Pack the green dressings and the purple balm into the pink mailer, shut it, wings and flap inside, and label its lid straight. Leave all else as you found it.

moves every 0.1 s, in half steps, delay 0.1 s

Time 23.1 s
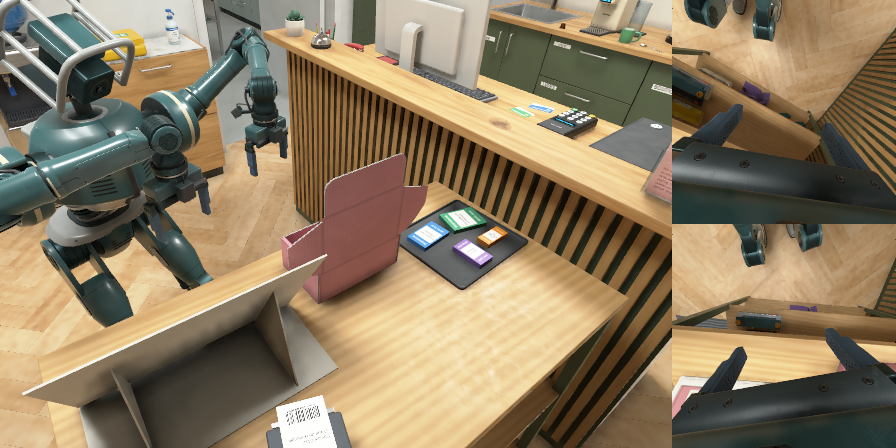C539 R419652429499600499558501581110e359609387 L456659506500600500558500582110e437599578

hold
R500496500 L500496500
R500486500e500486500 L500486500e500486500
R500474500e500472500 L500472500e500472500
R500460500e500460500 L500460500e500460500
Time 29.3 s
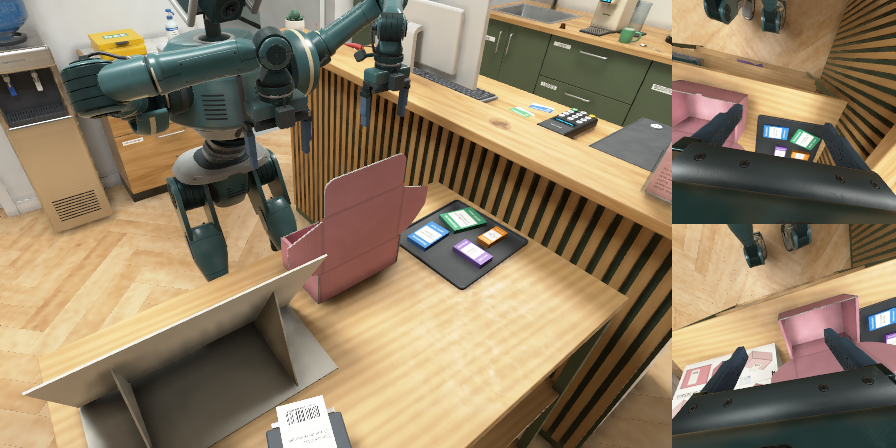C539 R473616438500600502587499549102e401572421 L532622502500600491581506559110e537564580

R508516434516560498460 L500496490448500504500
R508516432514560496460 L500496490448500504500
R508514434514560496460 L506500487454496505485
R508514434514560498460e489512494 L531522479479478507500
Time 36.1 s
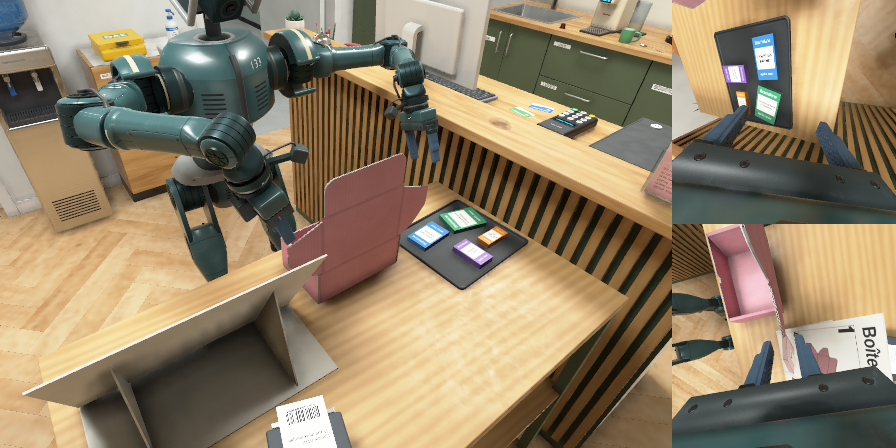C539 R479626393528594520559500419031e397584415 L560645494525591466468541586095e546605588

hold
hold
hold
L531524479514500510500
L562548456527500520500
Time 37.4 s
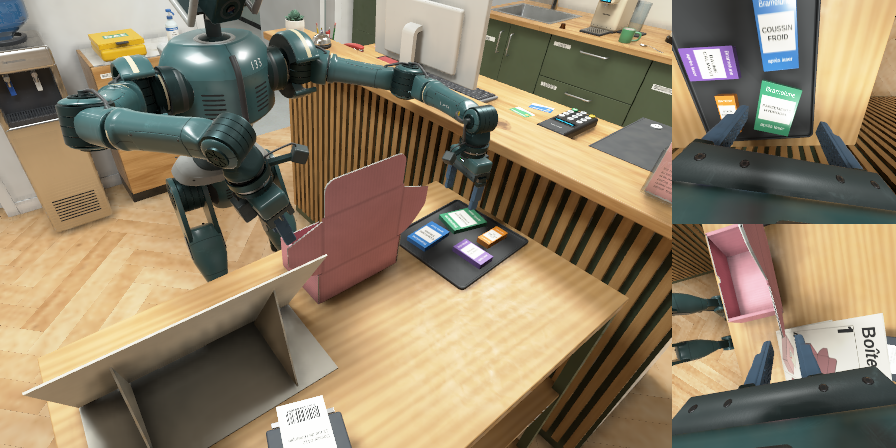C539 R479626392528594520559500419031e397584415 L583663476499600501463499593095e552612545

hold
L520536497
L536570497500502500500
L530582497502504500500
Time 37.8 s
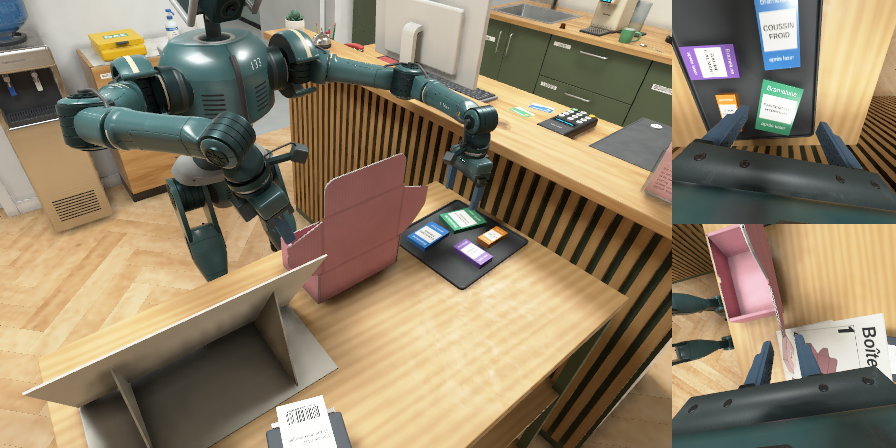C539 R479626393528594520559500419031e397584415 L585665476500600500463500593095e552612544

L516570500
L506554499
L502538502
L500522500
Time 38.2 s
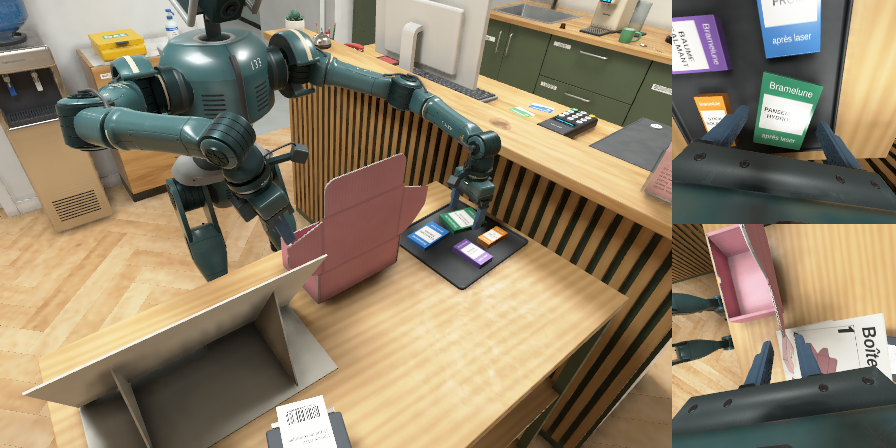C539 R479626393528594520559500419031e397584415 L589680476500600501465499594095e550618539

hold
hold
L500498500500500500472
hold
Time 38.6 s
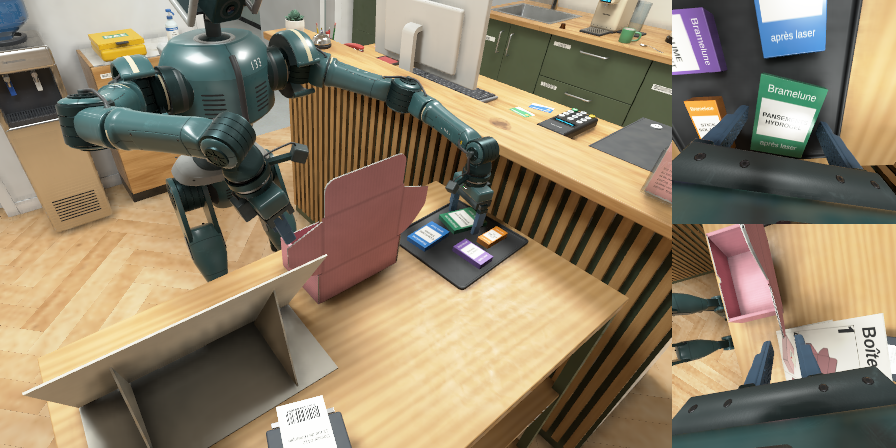C539 R479626393528594520559500419031e397584415 L589683476500600501465499594095e550619539

hold
hold
hold
hold
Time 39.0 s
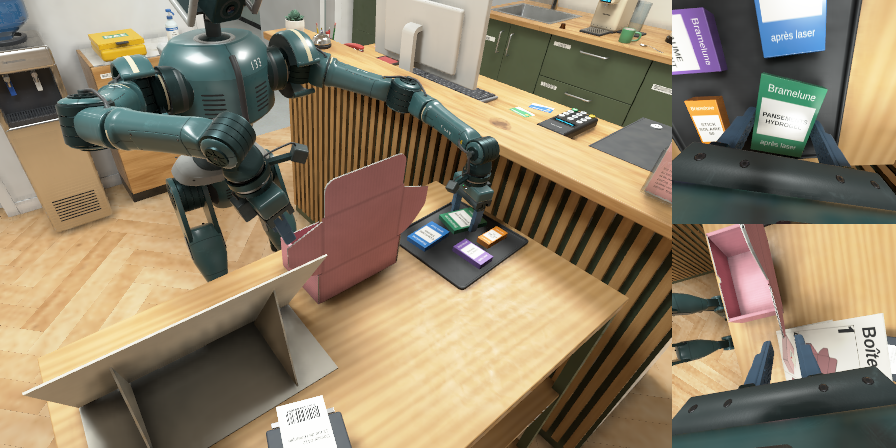C539 R479626393528594520559500419031e397584415 L589682476500600501465499594074e550619539

hold
L500500500500500500493
L500500500500500500504
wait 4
L488460498498508500500
L469424497498516500500
L439422495500528500500e512464537
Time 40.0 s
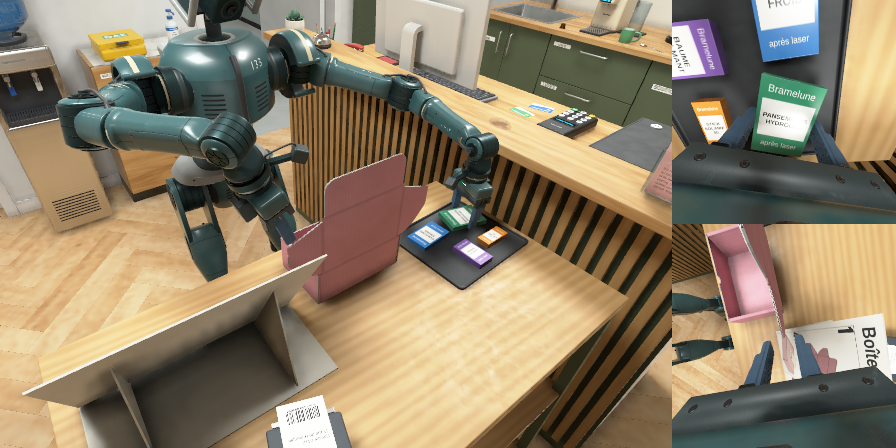C539 R479626393528594520559500419031e397584415 L588677475500600500468500595073e550618540

L410446493500536502500
L396460492500542502500
L394464492500542502500
L391466488500542502500
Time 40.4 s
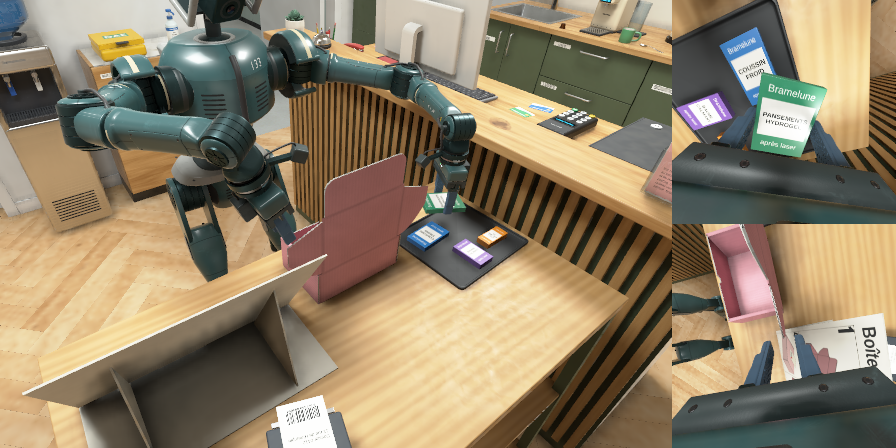C539 R479626393528594520559500419031e397584415 L569666475500600500494500600073e552613548

L392468480500542502500
L393470472500542502500
L397472461500542502500
L401480448500542500500
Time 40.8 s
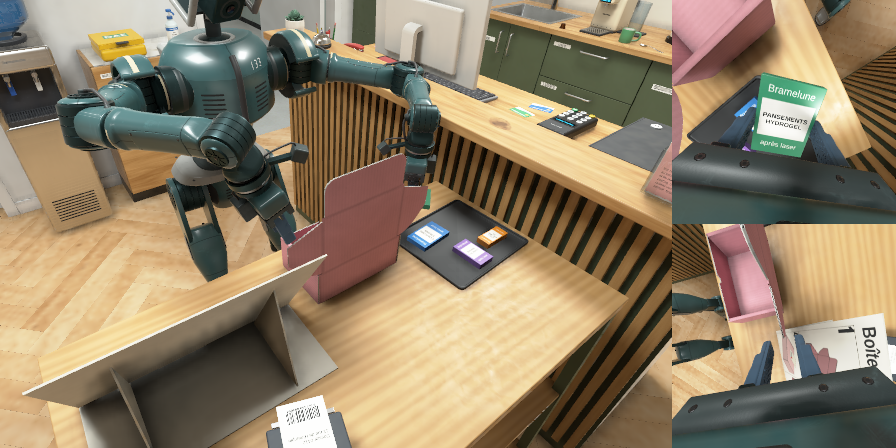C539 R479626393528594520559500419031e397584415 L547660471500600500524500597073e552611547

L407488435500542500500
L414496428500542502500
L418498424498542502500
L419502419498542500500
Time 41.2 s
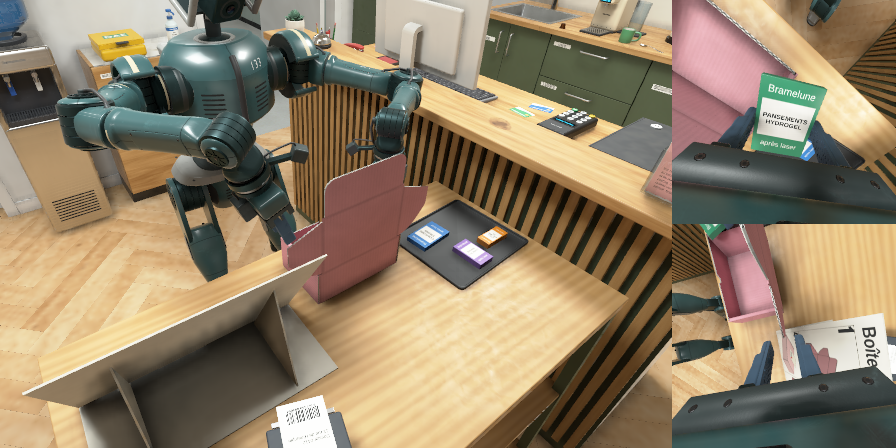C539 R479626393528594520559500419031e397584415 L527657457500600501553499585073e549611532

L421504417498542500500
L423506417498542500500
L432506423498538500500
L456504452498524500500
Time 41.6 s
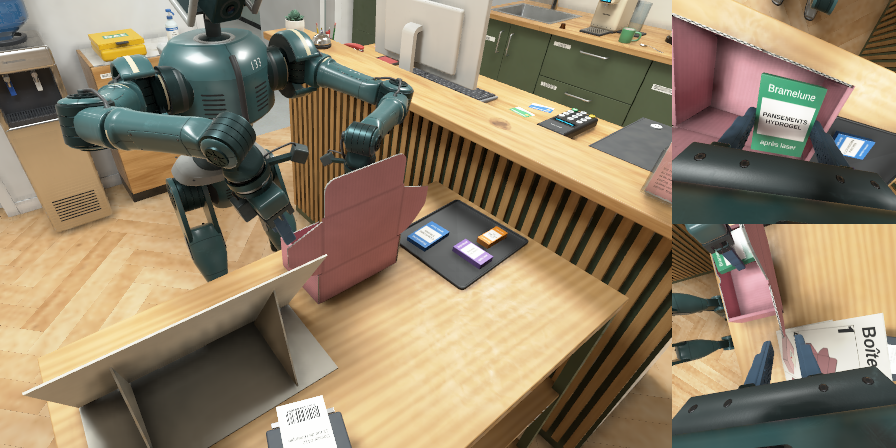C539 R479626393528594520559500419031e397584415 L511658440500600501576500565073e539611512

L483502482
hold
L502500502500500500500
hold
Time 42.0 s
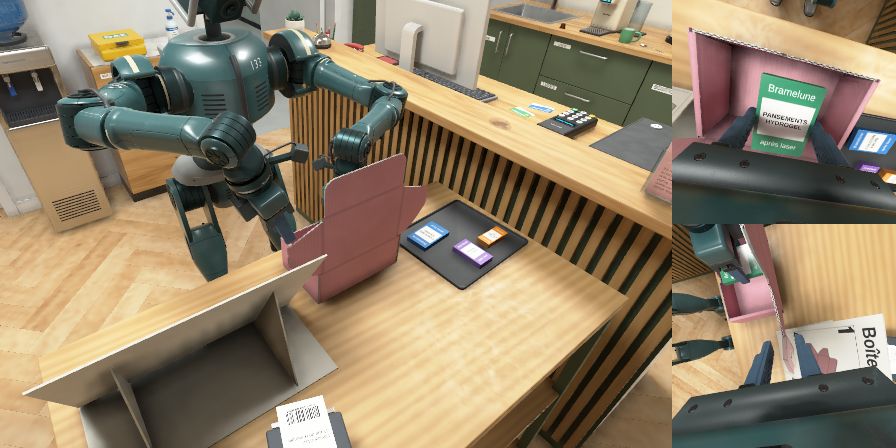C539 R479626393528594520559500419031e397584415 L507658436500600500581500559073e535611506

hold
L495546497
L491592495
L493604497
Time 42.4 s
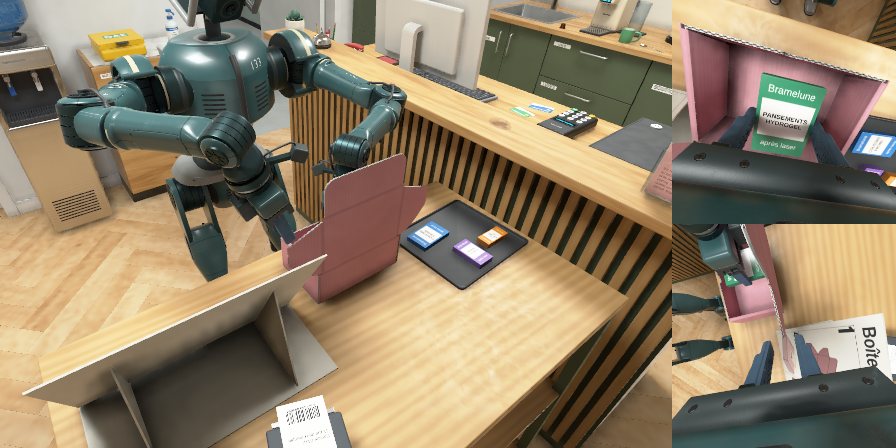C539 R479626393528594520559500419031e397584415 L506665436500600501581500559073e534612506

L498584498
L500560500
L500542502500500500514
L500520500
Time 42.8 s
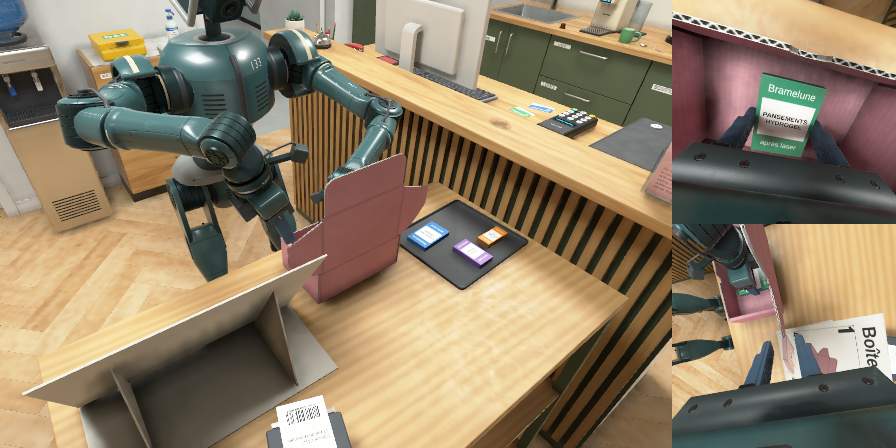C539 R479626393528594520559500419031e397584415 L506681435500600500581500559073e532621506

hold
L500500500
hold
hold
L500454500
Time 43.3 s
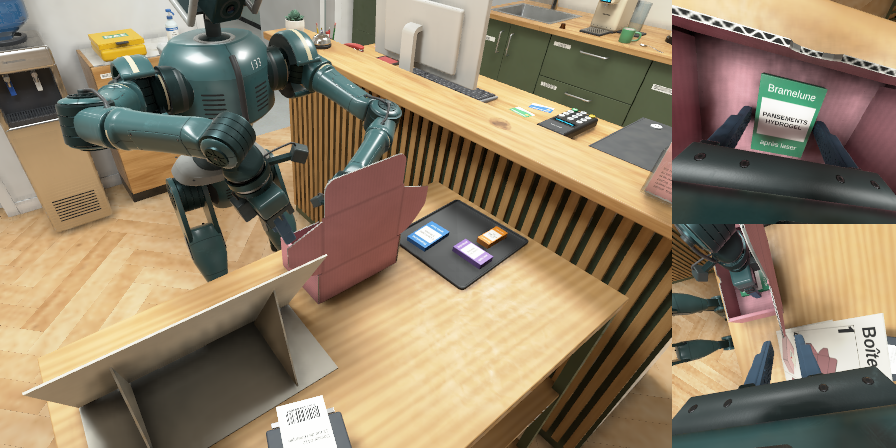C539 R479626393528594520559500419031e397584415 L506683435500600500581500559087e532622506

L500408498500500500483
L502384500498500498500
L509392507498500498500
L534412525495500497500
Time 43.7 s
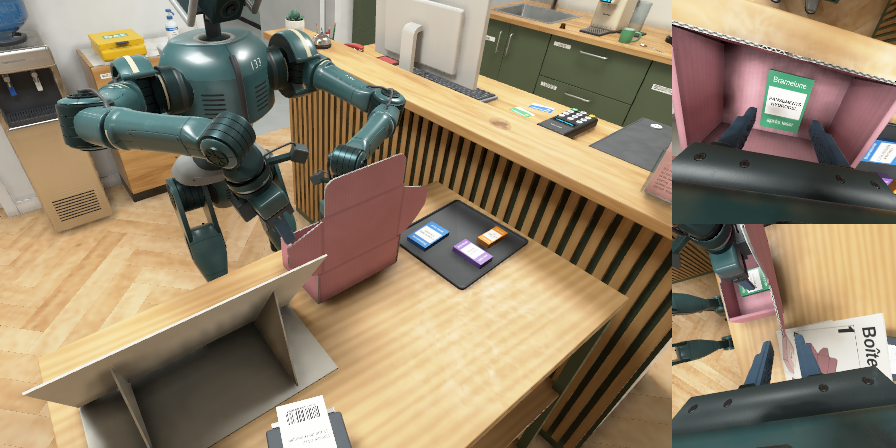C539 R479626393528594520559500419031e397584415 L506664436501600499581500559070e534615506

L560434546493500495500
L581460556491498493500
L592478559491498493500
L597488554491498493500
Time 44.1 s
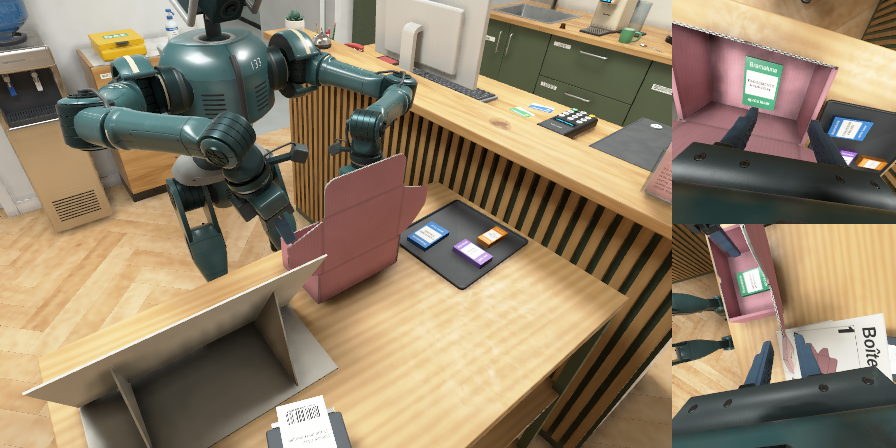C539 R479626393528594520559500419031e397584415 L520652445505600494580500560070e542608516

L601490549493498493500
L602492547493498491500
L604494547491498491500
L604500543491500493500
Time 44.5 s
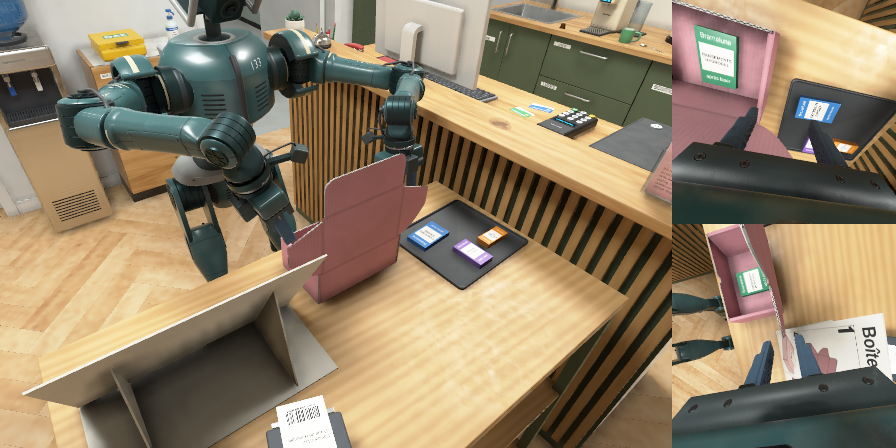C539 R479626393528594520559500419031e397584415 L541650455510599487580500560070e550607534

L607504536491498493500
L609512522493498493500
L608522506493498491500
L603536484491498491500
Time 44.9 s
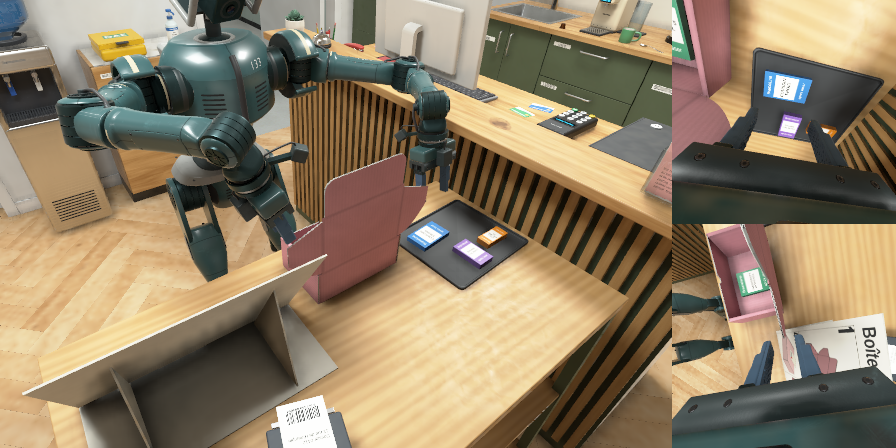C539 R479626393528594520559500419031e397584415 L563652461514597481579500561070e552608546

L592548466491498491500
L577558446491498491500
L561558436493498493500
L536538454495500495500
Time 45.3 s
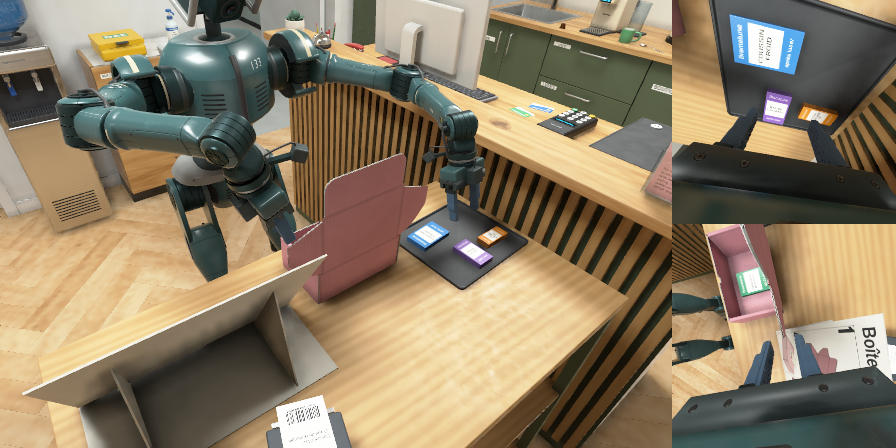C539 R479626393528594520559500419031e397584415 L582662453519595475578500562070e551612541

L511514480
hold
hold
hold
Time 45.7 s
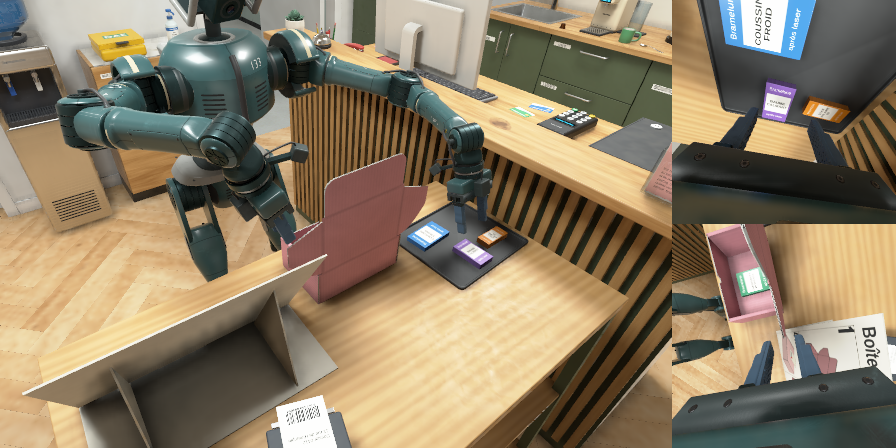C539 R479626393528594520559500419031e397584415 L585665449521594474579500562070e550614535

hold
L498500498
hold
hold
L500500498
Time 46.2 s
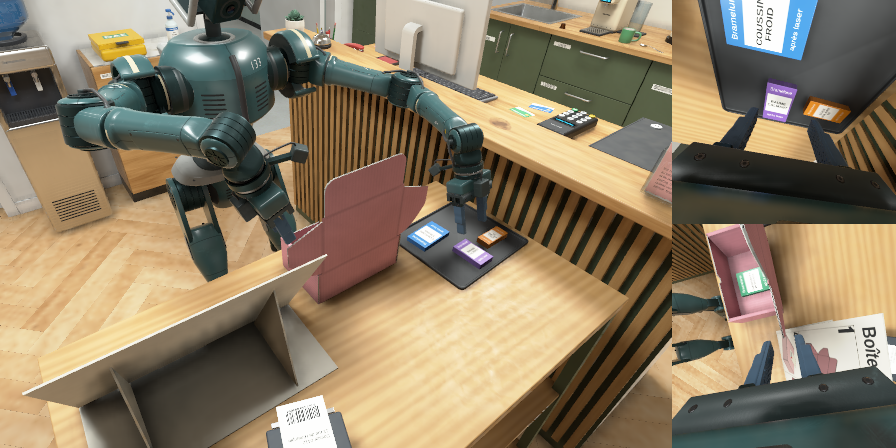C539 R479626393528594520559500419031e397584415 L584665448521594474579500562070e550614535

hold
hold
L505528477500500500496
L510556458500502500500
L507568465
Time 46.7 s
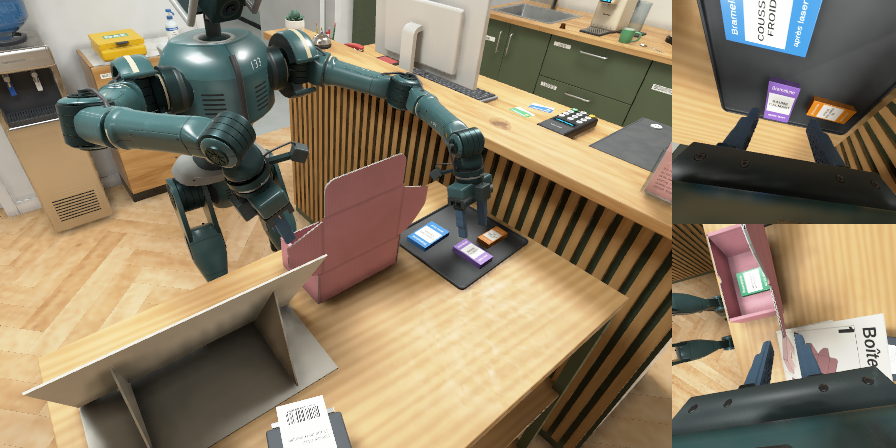C539 R479626393528594520559500419031e397584415 L585669445521594474579500562066e549614533

L504558485
L502548498
L500536500
L500520500
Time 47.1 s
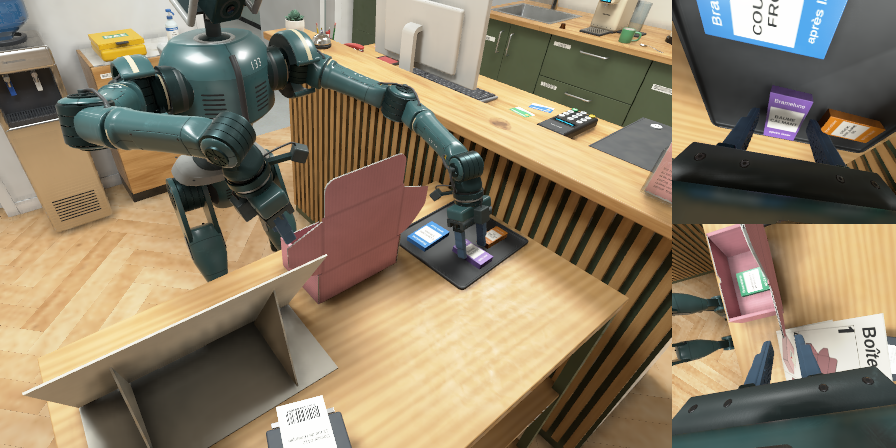C539 R479626393528594520559500419031e397584415 L586680442520594473579500561066e545620526

hold
hold
L500500500500500500476
L500500500
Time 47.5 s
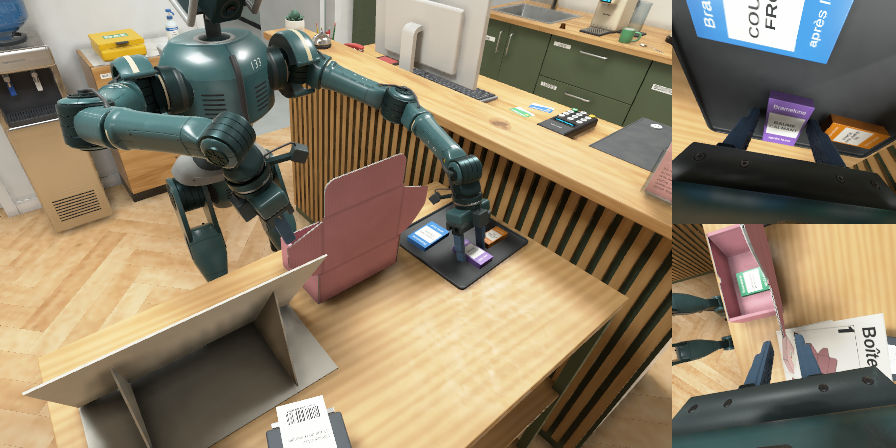C539 R479626393528594520559500419031e397584415 L586681442521594473579500561066e545621525

hold
hold
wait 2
L500500500500500500493
L500500500500500500504
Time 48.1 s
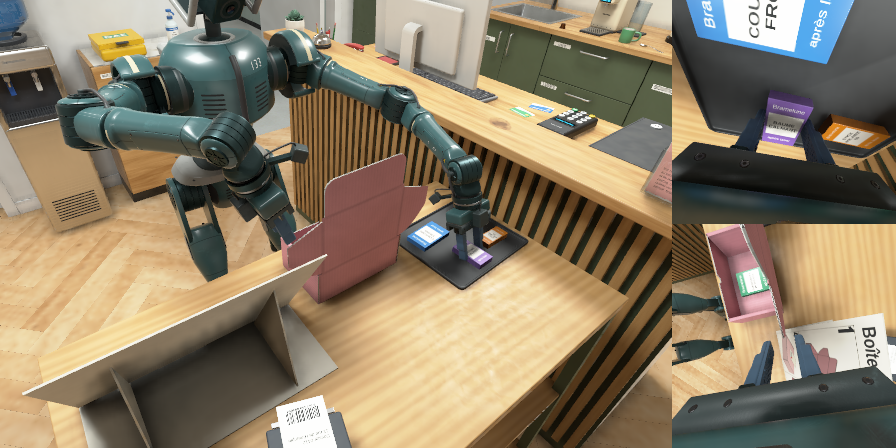C539 R479626393528594520559500419031e397584415 L586682442521594473579500561049e545621525

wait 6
L500500502
hold
hold
hold
L495460507
L486424516
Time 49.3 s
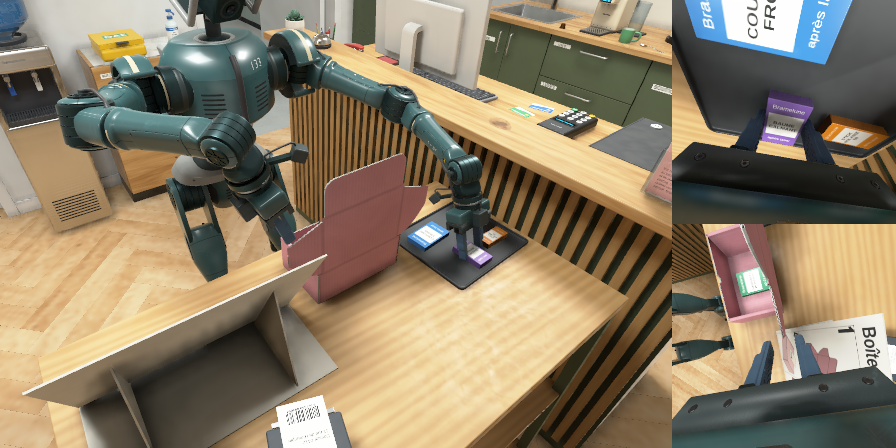C539 R479626393528594520559500419031e397584415 L586682442521594473579500561049e545621526

L469418537
L450438560500502500500
L442452572
L436458572
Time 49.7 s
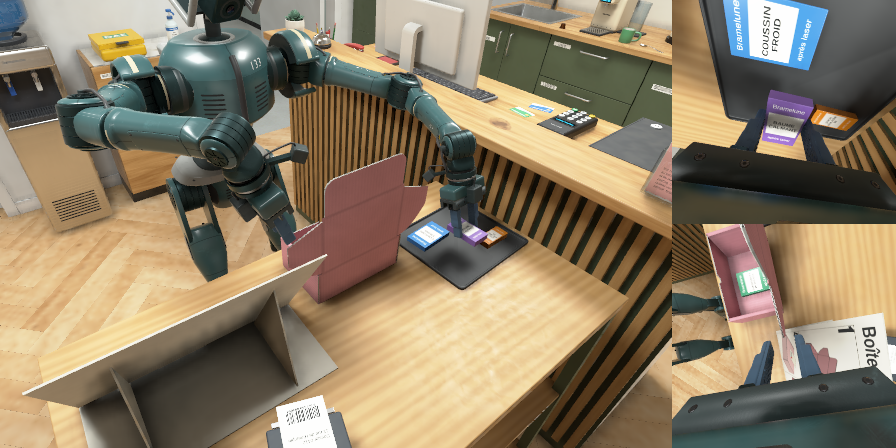C539 R479626393528594520559500419031e397584415 L580667450521594473579499561049e550615538

L427460564
L419464551500502502500
L409472528
L402480507
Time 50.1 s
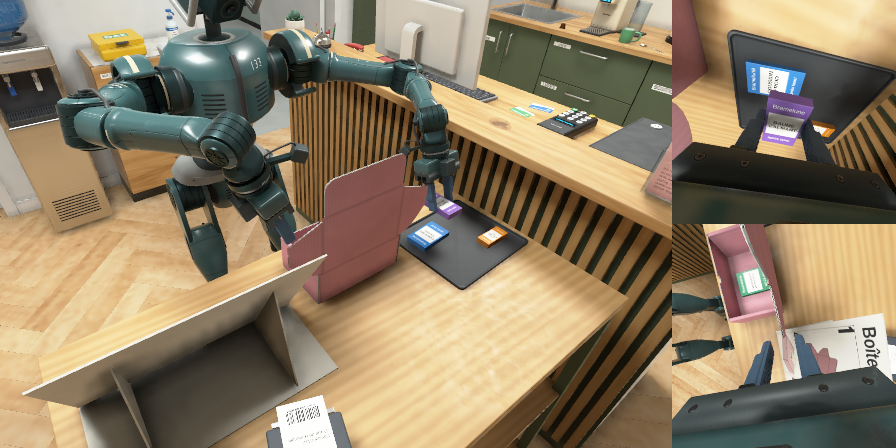C539 R479626393528594520559500419031e397584415 L565659463521594473580500560049e553611554

L398490481
L399496463e498496446
L404500452500502502500
L409498445
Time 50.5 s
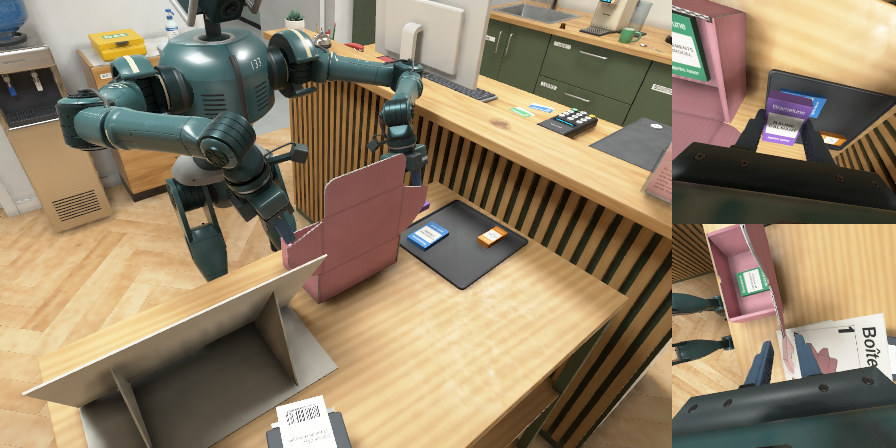C539 R479626393528594520559500419031e397584415 L544657461521594473580500560049e552611550

L412500443
L412500441
L414502438500502500500
L415500436
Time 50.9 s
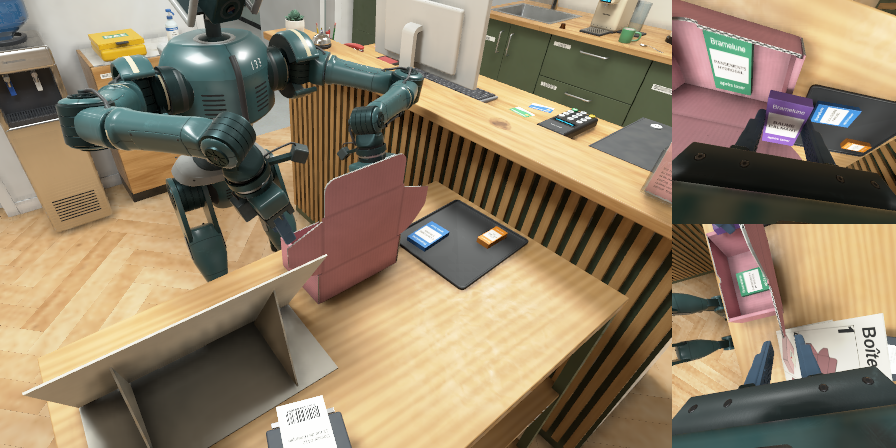C539 R479626393528594520559500419031e397584415 L525656450520594473580500559049e549612532

L415500436500502502500
L420500439
L450500461
L482500487
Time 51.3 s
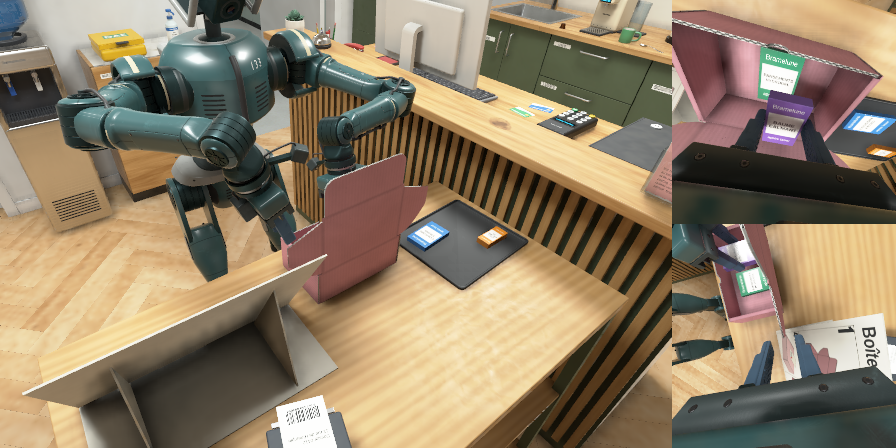C539 R479626393528594520559500419031e397584415 L508657437520594473581500559049e540612514

hold
hold
L500544500
L500584502500498498500
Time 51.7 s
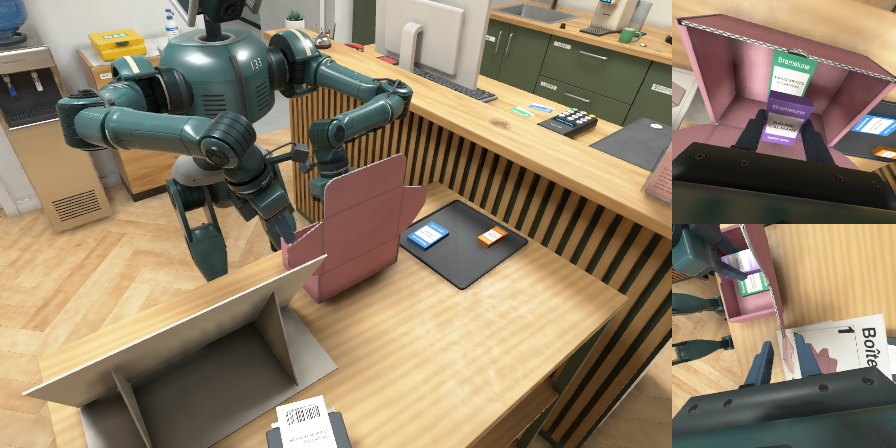C539 R479626393528594520559500419031e397584415 L506657435519594472581500558049e539612512

L501594504
L500572502
L500552500
L500536500500500500514
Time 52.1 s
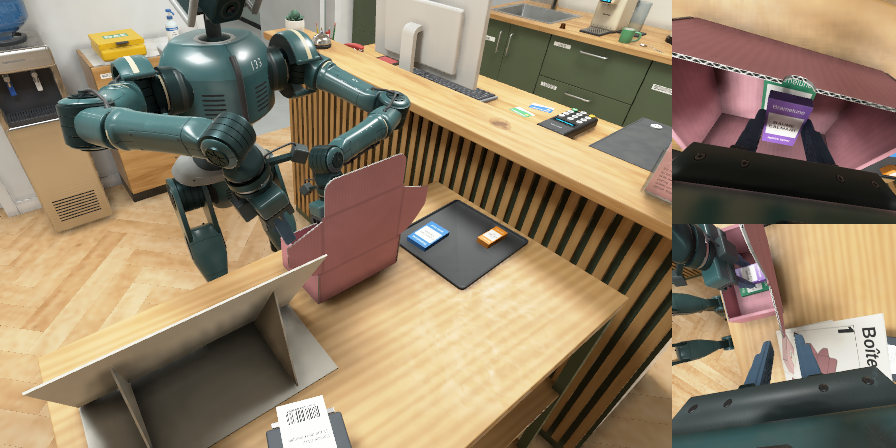C539 R479626393528594520559500419031e397584415 L506673435520594473581500559049e538620513

L500518500
hold
hold
hold
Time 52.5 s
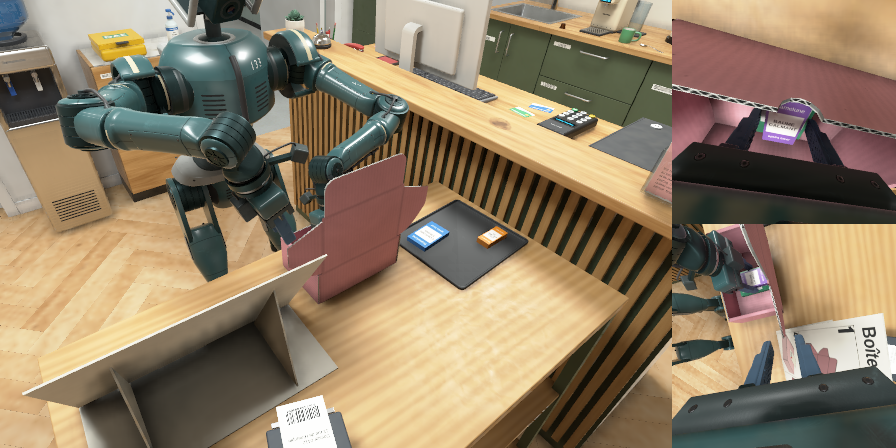C539 R479626393528594520559500419031e397584415 L506678435520594473581500559063e538622513

hold
L500454500
L502410500500498502468
L505392505501486508500
L510406515504470516500
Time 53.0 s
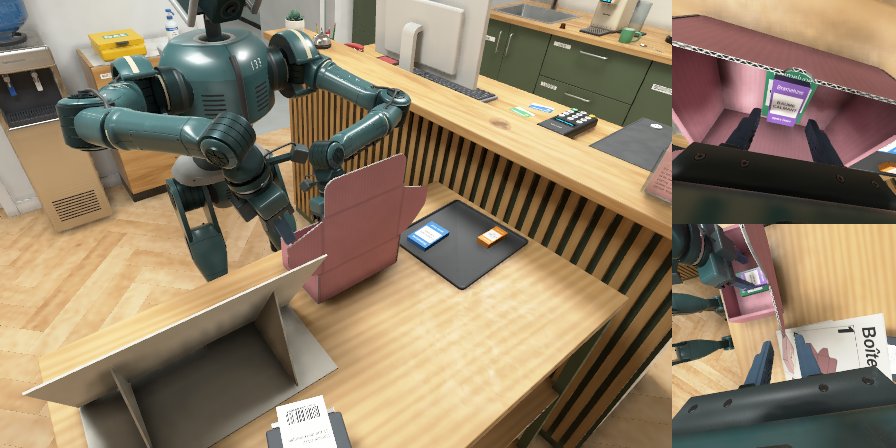C539 R479626393528594520559500419031e397584415 L506666435520594473580501560058e539617513

L523424533505458521500
L538442551504450526500
L550454561504446526500
L551458559504446528500
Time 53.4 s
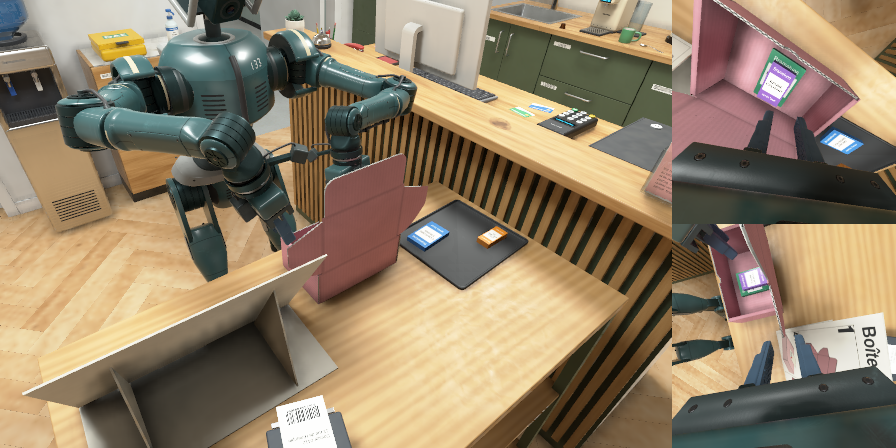C539 R479626393528594520559500419031e397584415 L512651444512597480556510582031e543611517

L553454553504448528500
L554448548506448527500
L557444540506446527500
L559444529506446527500
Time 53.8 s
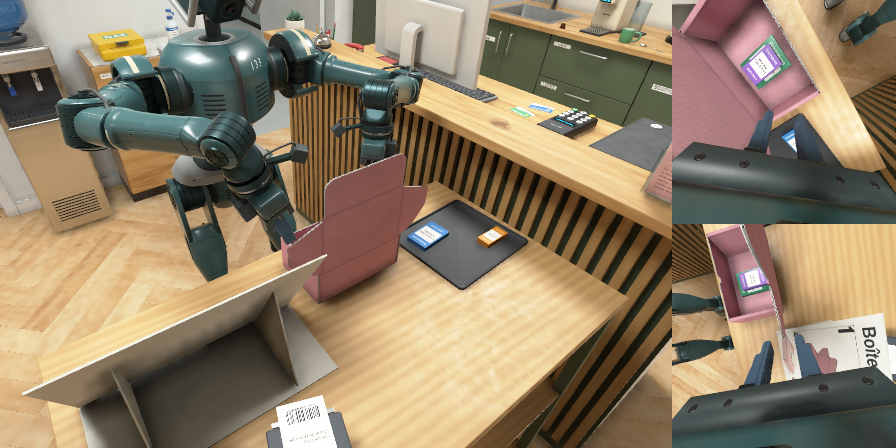C539 R479626393528594520559500419031e397584415 L523641455498599486518514597031e548609530

L565450514504448526500
L573456499504448526500
L577464484504448528500
L577470472504448528500
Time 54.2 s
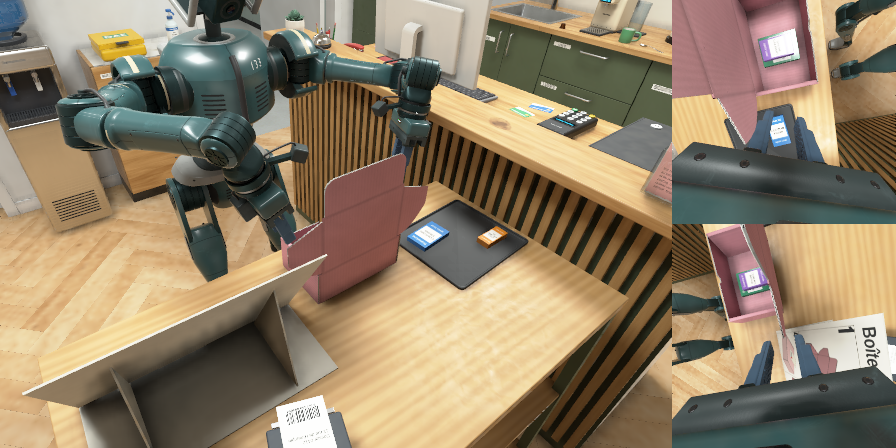C539 R479626393528594520559500419031e397584415 L538631456484598485476511597031e550606535

L575478464506448525500
L569482463506450523500
L545490475502468514500
L517496489501488504500
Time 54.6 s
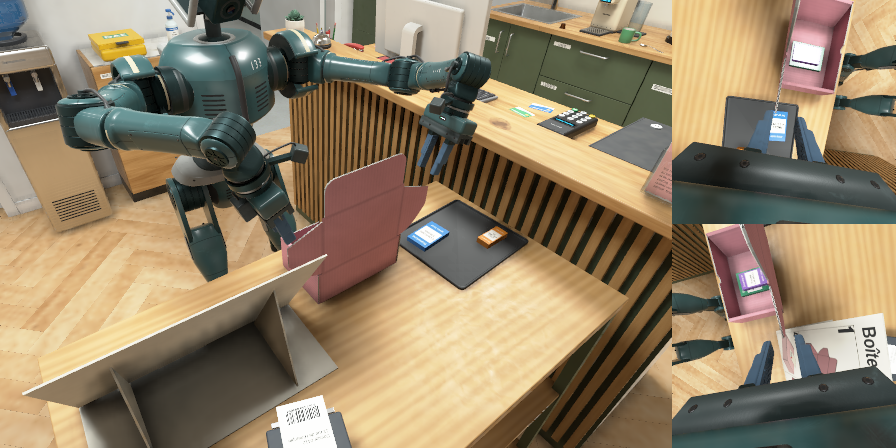C539 R479626393528594520559500419031e397584415 L553626449472594481442499582031e548602528

hold
hold
R507528507500498500500 L496524486
R513552516 L492546477
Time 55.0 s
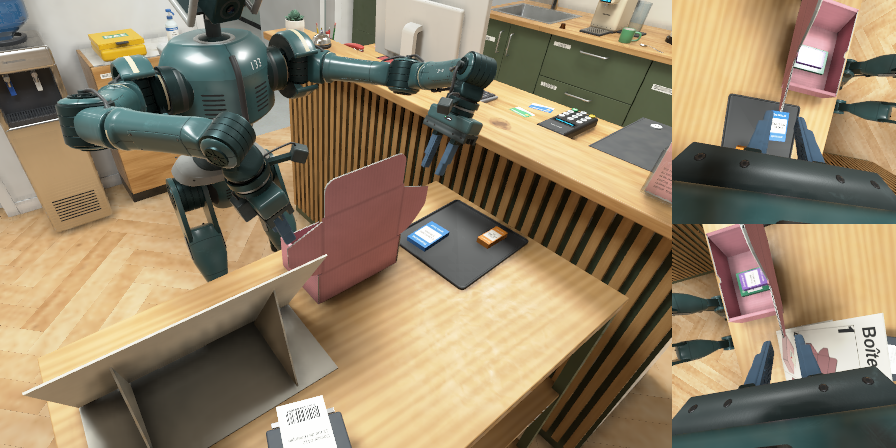C539 R479626393528594520559500419031e397584415 L553625449472594480441499580031e547602527

R512556514 L490550477
R509540509 L490538487
R509534509 L489532494
R509530507 L491532493
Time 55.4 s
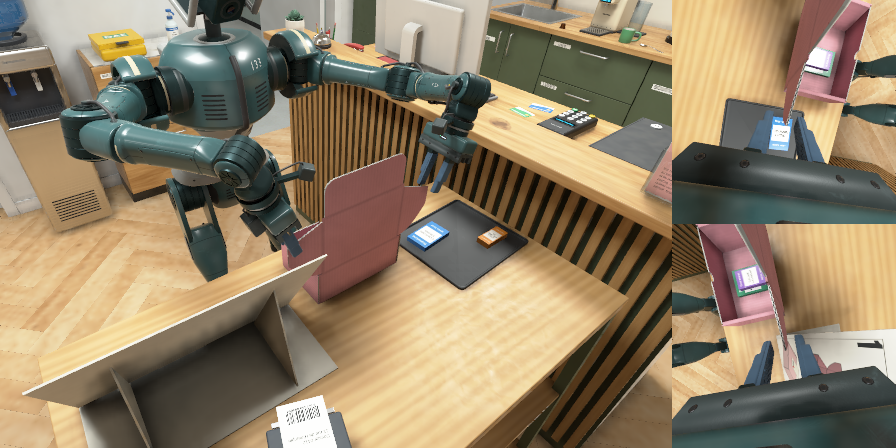C539 R481637396528594520559500420031e397588414 L551635445472594481441499581031e547606525

R507522503 L495520495
hold
hold
R500498500500500500469 L500500500500498500470
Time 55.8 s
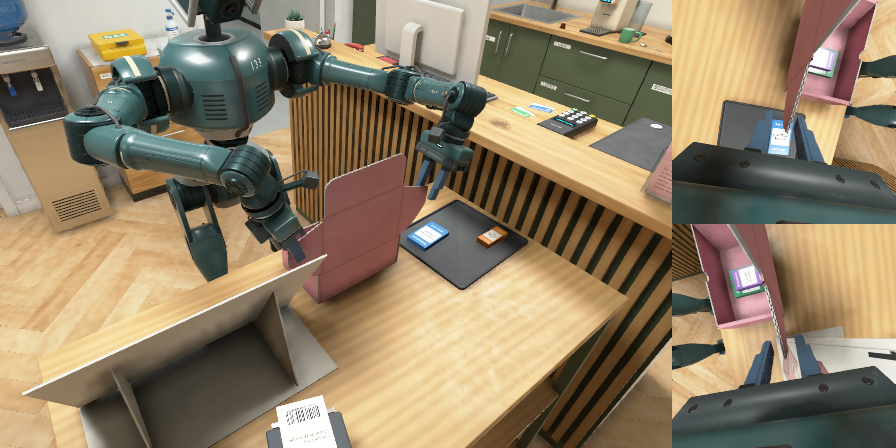C539 R482640396528594521559500420031e398590414 L550638444472594480441499581031e547608525

hold
L500502500500500500500
hold
hold
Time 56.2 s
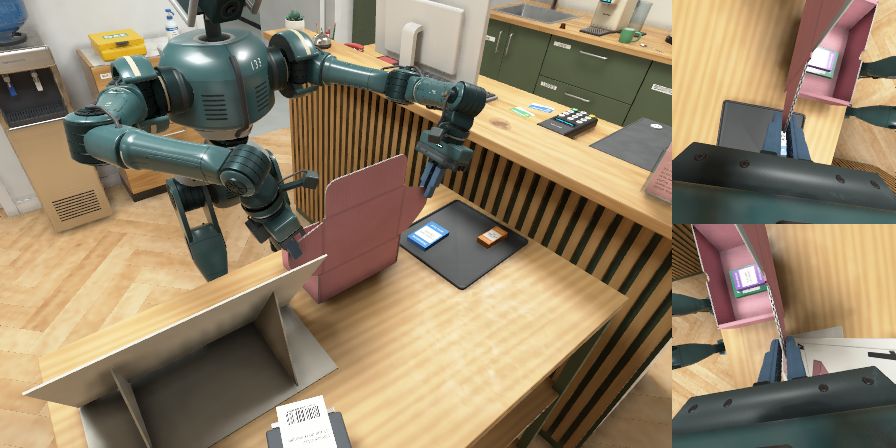C539 R482640396527594521559500420004e398590414 L550638444472594480441499580004e547608525

hold
R498500502 L500500502500498500500
R495500509498514500500 L495500507500484500500
R492500513498530498500 L490498512502470500500
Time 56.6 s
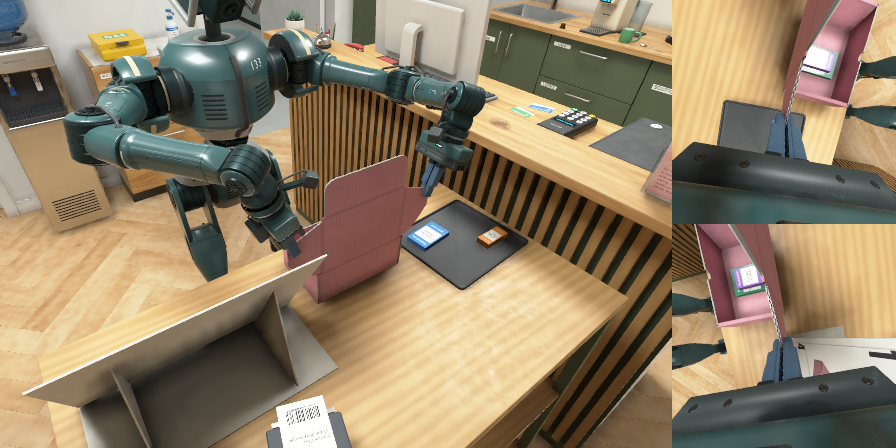C539 R482640397527594521559501419002e398590414 L550638444473594479440500580002e547608525

R491500518500536498500 L486498514502464500500
R493500517500536500500e468478501 L486498514502462502500
R493500517500536500500 L486500512502462502500
R495500519500538500500 L484500513502462502500
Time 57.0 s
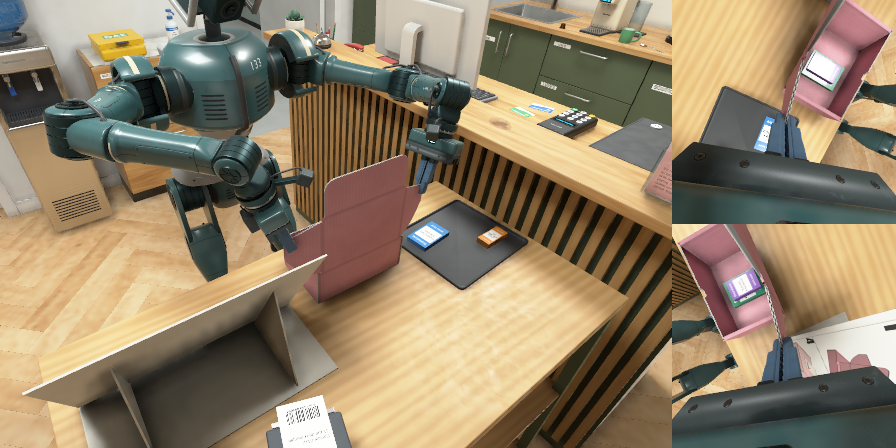C539 R480640400532594513536500407002e391587413 L547638447479594473421500561002e549610533

R495500519500538500500 L483498511502462502500
R497500519500538500500 L483498509502462502500
R497500519500536500500 L483500507502462502500
R499500518500538500500 L481500507502462502500
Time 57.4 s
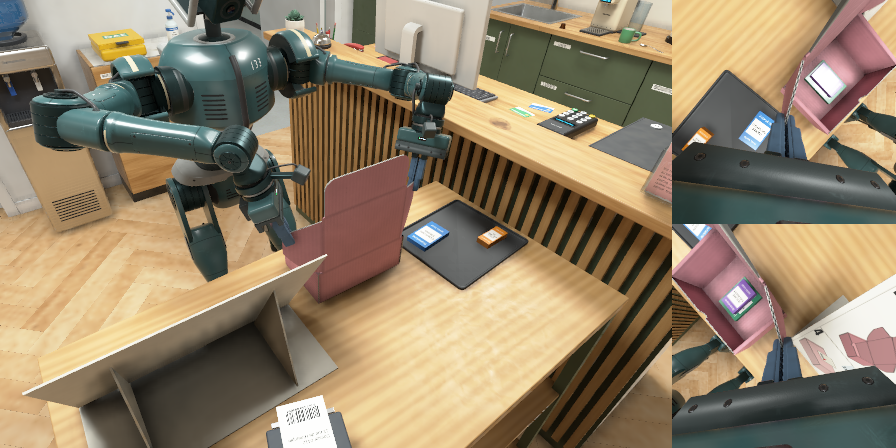C539 R479640404534594504509501400002e387584414 L544638449487594468407500538002e551610538

R501500520498538500500 L481500507502462502500
R503500520498538500500 L481500505502462502500
R503500520500538500500 L480500503502462502500
R503500518500538500500 L480498503502462502500
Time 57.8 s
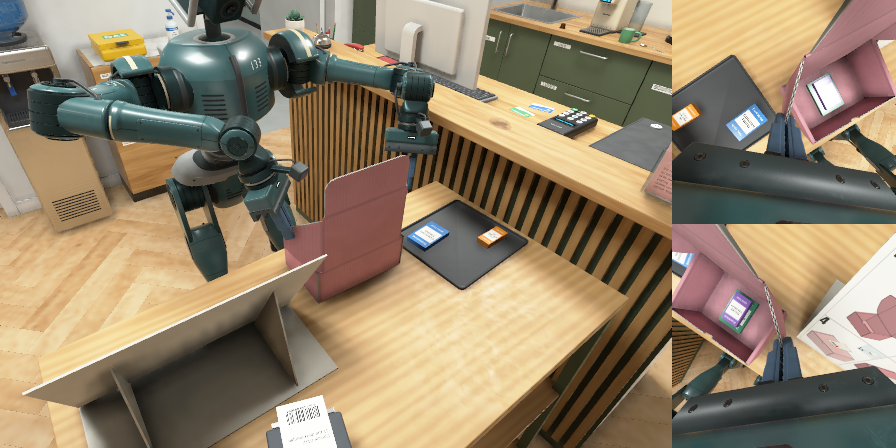C539 R480640409534594494482500402002e386579415 L539638450497594465401501511002e551610541

R505500517500536500500 L480498501502462502500
R507500517500538500500 L482500499502462502500
R509500517498538500500e524472514 L481500497503462504500
R509500517498538500500e527470516 L481500497503462504500
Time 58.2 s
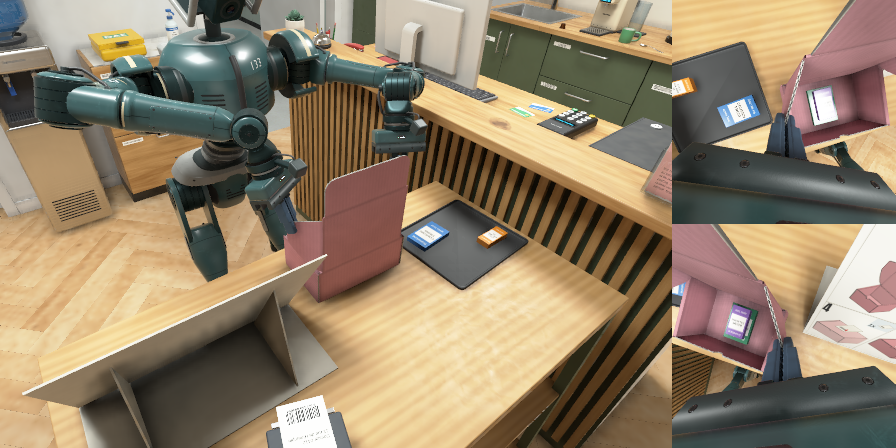C539 R481640412531594486456500410002e389575417 L535638450506594466401501484002e551610539

R511500517500538500500 L481500497502462502500
R510500515500538498500 L481500495502462502500
R512502512498538498500 L481500493502460502500
R514502512498540500500 L482500491503460504500
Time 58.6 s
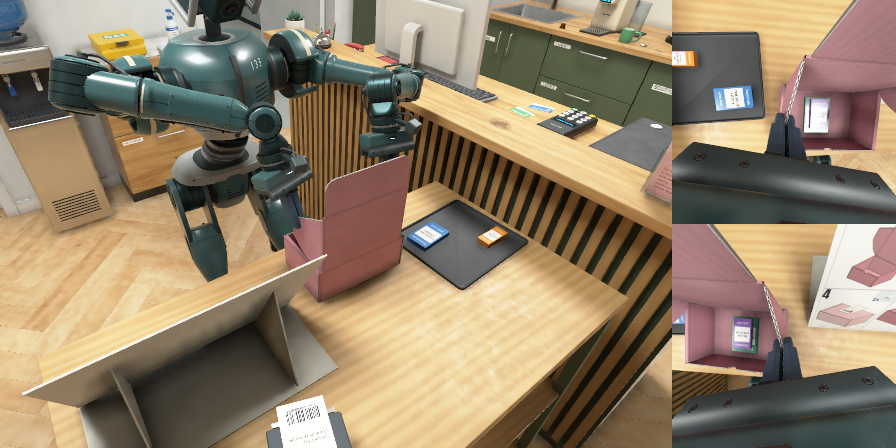C539 R483640416526594478434500425002e396570420 L531638449515594468409501458002e550609534

R516502512500540500500 L484500490503462504500
R514502510498538498500 L485500492500464502500
R502510512488524490500 L486508502491476495500
R490518516477510483500 L486514514482488487500
